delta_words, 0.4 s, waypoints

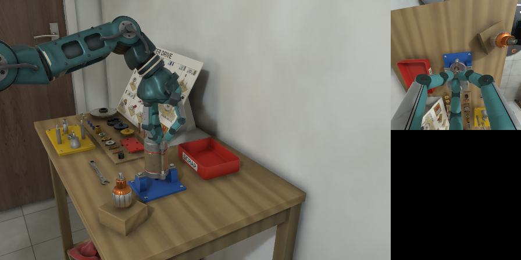R -72 332 751, 4 100 3, -100 3 8, 10, tips 0 -14 151, 11 6 151, -10 6 151. Base. Camera 494, 1 39 92, 100 -2 0

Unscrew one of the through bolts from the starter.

R right 1 up 1 away 1 tipaway 3 cw 55 tipleft 1 open 5t500499501i502501501m497502501 B500500500
